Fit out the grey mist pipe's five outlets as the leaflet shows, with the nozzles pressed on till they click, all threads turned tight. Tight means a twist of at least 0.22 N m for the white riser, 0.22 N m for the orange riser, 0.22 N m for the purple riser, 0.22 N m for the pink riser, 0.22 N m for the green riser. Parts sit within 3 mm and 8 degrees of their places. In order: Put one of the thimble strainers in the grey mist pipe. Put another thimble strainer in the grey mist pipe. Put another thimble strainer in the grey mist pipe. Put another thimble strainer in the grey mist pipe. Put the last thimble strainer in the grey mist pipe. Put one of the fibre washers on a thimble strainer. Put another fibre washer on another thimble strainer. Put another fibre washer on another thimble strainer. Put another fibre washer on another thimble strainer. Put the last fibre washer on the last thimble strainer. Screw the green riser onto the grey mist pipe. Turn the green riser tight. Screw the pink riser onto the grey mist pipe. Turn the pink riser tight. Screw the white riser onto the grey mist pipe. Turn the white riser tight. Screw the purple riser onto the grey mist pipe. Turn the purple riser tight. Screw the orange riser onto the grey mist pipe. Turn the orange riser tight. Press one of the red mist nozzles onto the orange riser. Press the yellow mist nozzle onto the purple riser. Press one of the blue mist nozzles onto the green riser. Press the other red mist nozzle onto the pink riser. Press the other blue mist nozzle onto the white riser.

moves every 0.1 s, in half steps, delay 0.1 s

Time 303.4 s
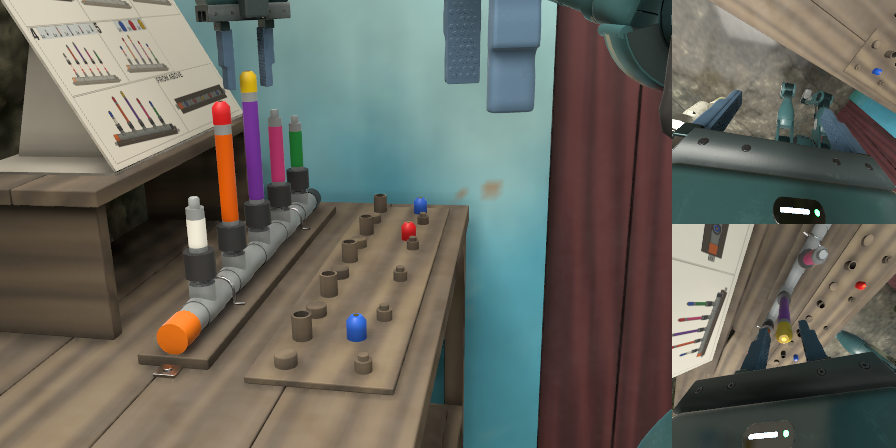C517 R466530496500600500587499549041e537489518 L515515351499600500497500600110e556479292

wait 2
R500478500e500484494
R502454501
R510448508
R521456517
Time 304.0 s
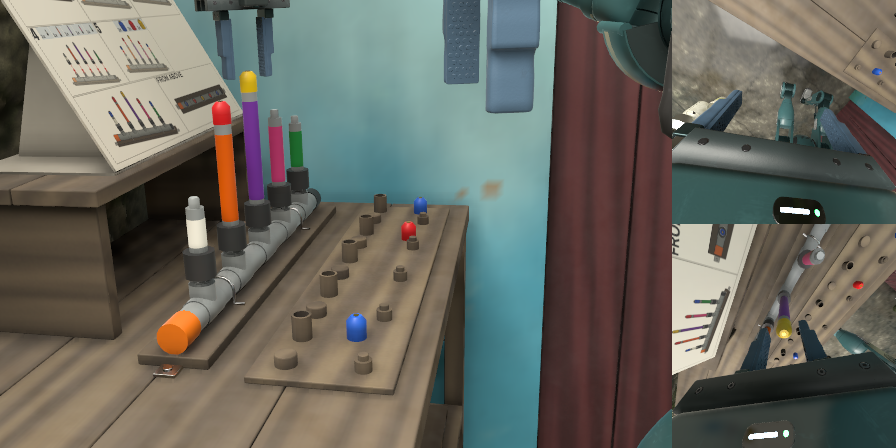C517 R467526497501600500587499549041e537486516 L515515351499600500497500600110e556479292

R537476534
R553498547
R563526554
R564548558
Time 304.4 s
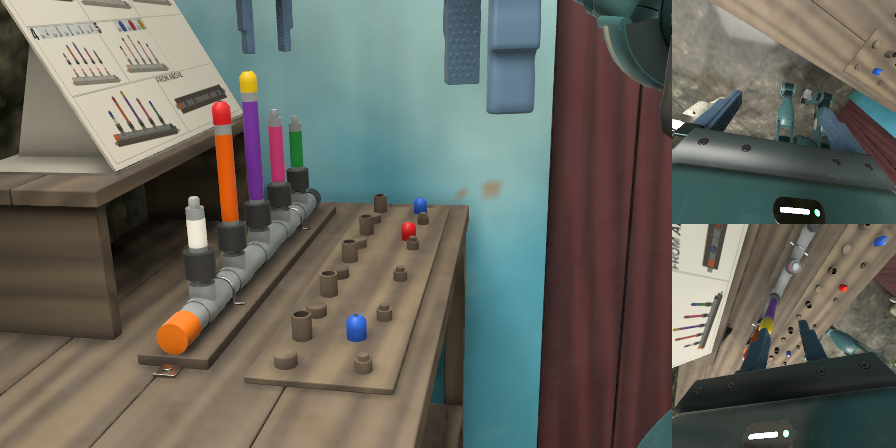C517 R473520502501600500587499549041e544485523 L515515351499600500497500600110e556479292

R564560556
R562564557
R559566555
R559568553
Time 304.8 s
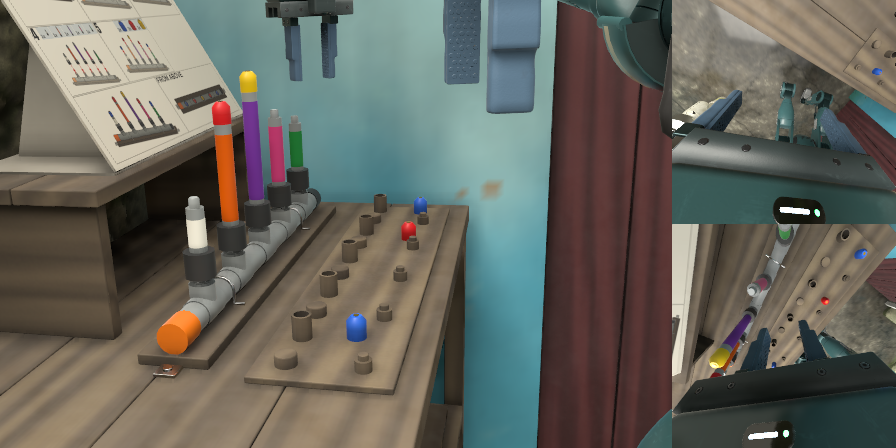C517 R489532516500600500587500549041e559494535 L515515351499600500497499600110e556479292

R559568553
R559568555
R559570553
R557570554
